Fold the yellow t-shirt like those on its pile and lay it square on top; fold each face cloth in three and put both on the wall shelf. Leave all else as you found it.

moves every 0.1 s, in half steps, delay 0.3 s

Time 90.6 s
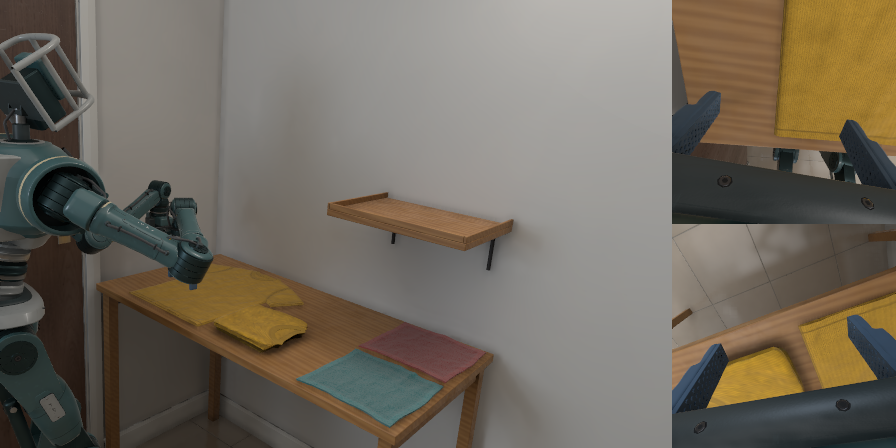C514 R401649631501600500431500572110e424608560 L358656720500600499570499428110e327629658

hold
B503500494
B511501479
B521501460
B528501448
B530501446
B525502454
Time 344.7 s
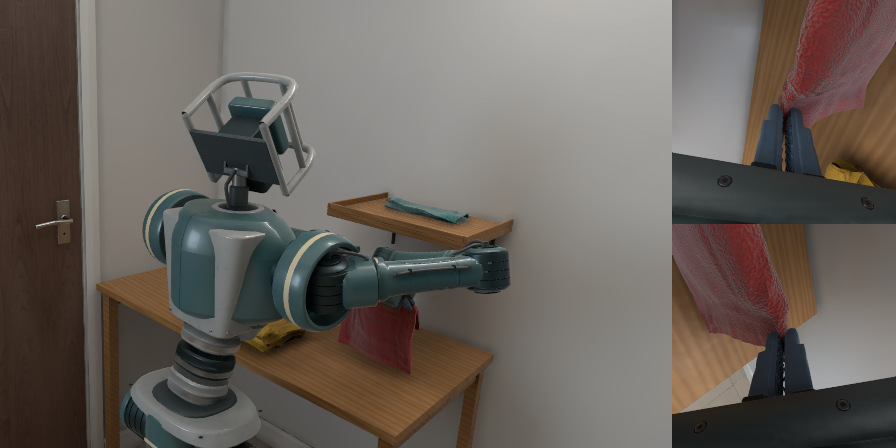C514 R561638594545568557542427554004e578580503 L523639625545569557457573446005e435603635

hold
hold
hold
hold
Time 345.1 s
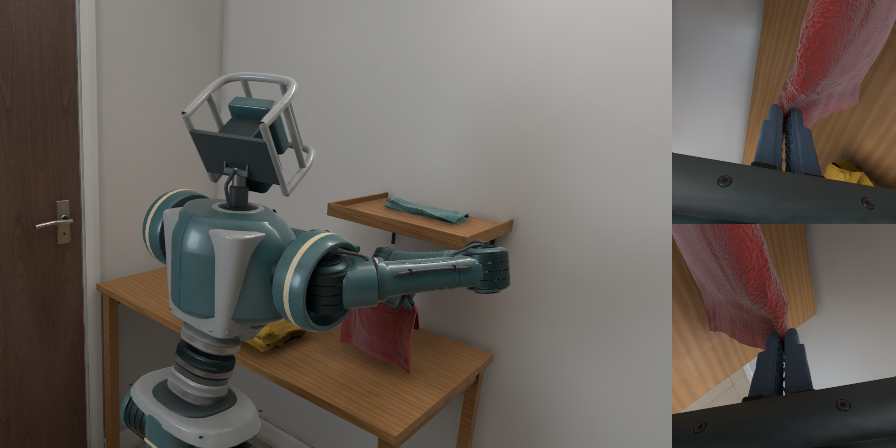C514 R561638594545568557542427554004e578580503 L523639625545569557457573446005e435603635

R498504497 L498500497
R495510494501500502500 L494502492
R494516489 L492510489
R492520489498500501500e502502499 L492518489497500500500
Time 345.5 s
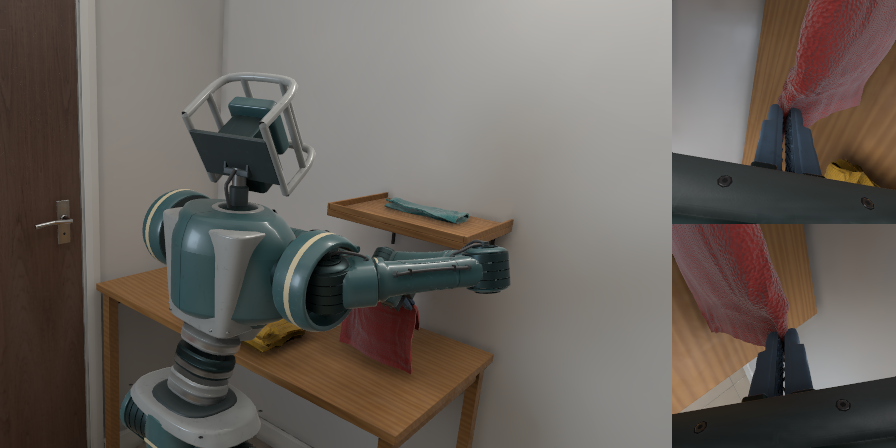C514 R561638594545568557542427554004e578580503 L523639625545569557457573446005e435603635

R489526486497500502500 L489524486496502501500
R485530484497500502500 L484530482497502502500
R482536476495500504500 L481536477495500504500
R480538473495500504500 L480538473495498504500
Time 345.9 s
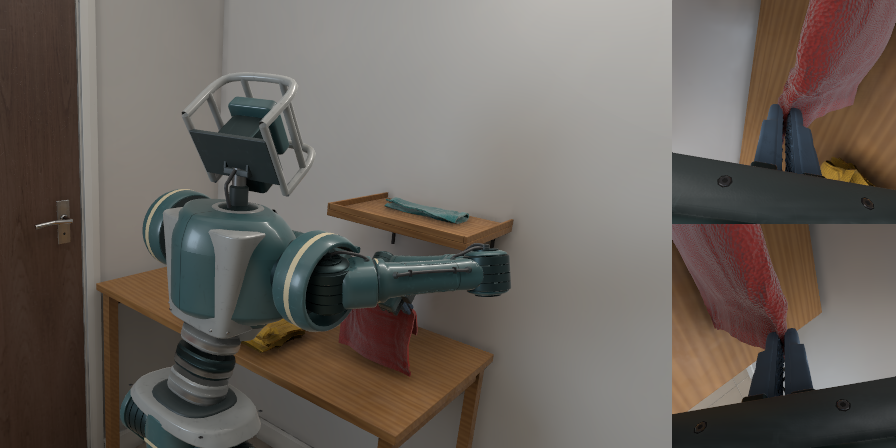C514 R560641592545569557543428554004e578581503 L521641623545569556457572445005e434605635

R479538471495500504500 L479538471494500505500
R477538469492500503500 L477538469494500505500e499514496
R477538469492500503500 L476538471494500505500
R476538471494498505500 L477538469494500505500
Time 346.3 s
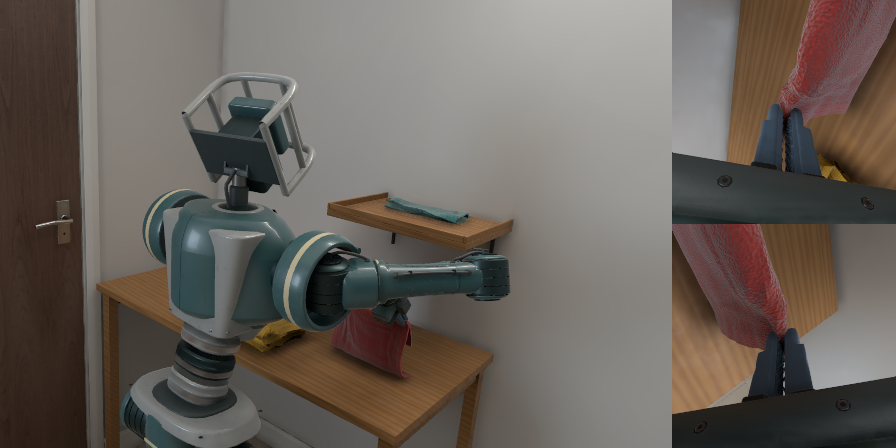C514 R556648588543572555545430556004e578584503 L518648619543572554456570444005e434608635

R476536471494500505500 L476538471494500505500
R476534468494500505500 L476536468494500505500
R476536468494500505500e498512504 L476534468494500505500
R476538468494500505500e498516504 L476536468495500506500
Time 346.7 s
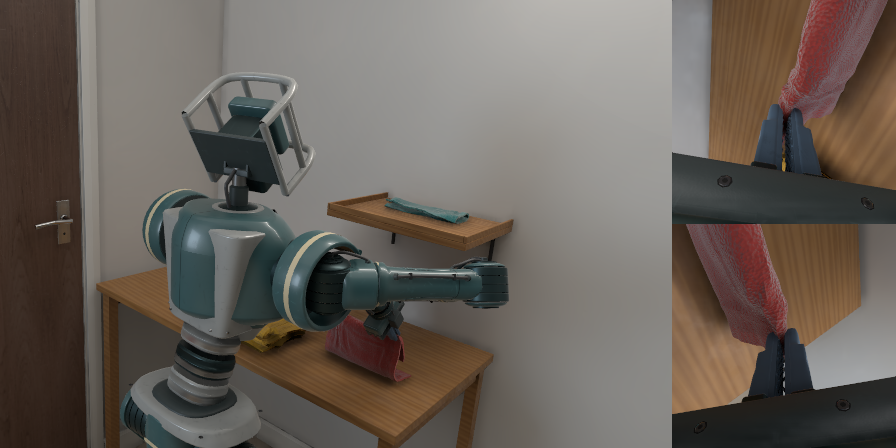C514 R551657581540576551547435559004e579589502 L512657612541576551453565440005e433613633

R476536471494498505500e498518501 L475536469495500506500
R476536468492500506500 L475536469492500506500
R476532468492500506500 L476534468492500506500
R473536467492500506500 L476536468492500506500
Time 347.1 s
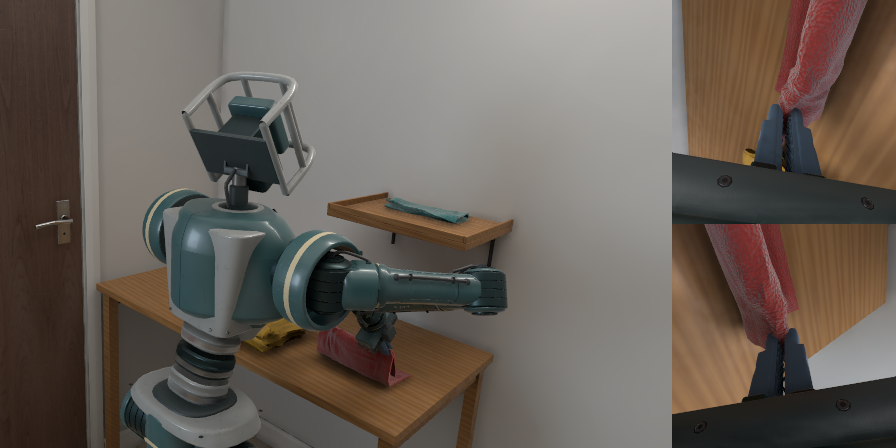C514 R546663575538579549549438562004e578592503 L508663606538579548451561438005e433616632

R475536469492500506500 L476536468492500506500
R476534468492500506500 L475536466492500506500
R475534466490500507500 L475534466492500506500
R475534466490500507500 L476532468492500506500
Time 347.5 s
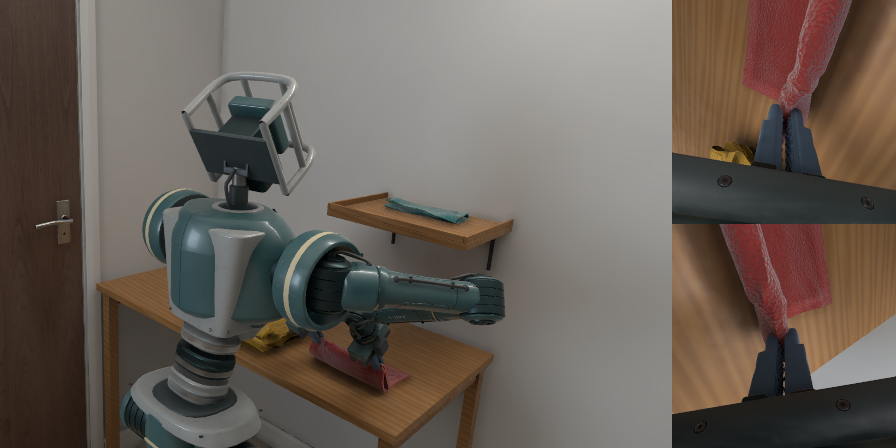C514 R540672568534583544552444565004e578598503 L502672598534583543448555435005e431622630

R476530471492500506500 L476530471492500506500
R479526475494500505500 L478528474492500506500e499510496
R483522480494500505500e498510504 L482522479494500505500
R487518482e500506503 L487518482495500504500
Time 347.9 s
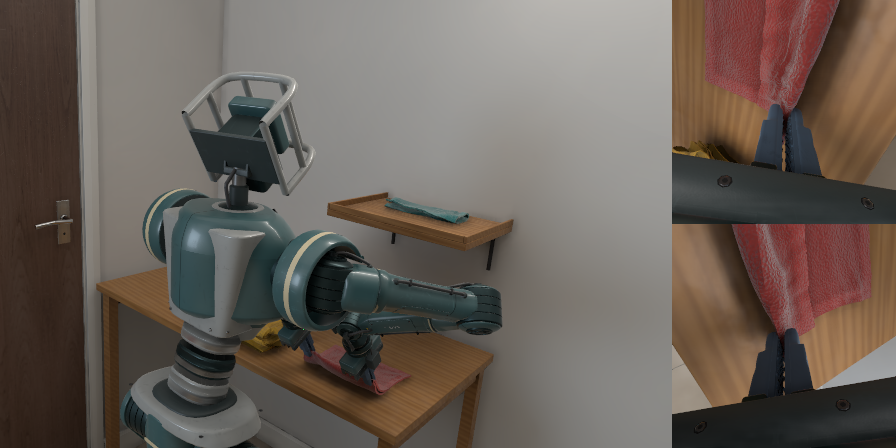C514 R536678562531587539554450568004e577601503 L497678592531587539446550432005e431625628

R489512486495500504500 L490514487497500502500
R492510489 L493510490497500502500
hold
hold
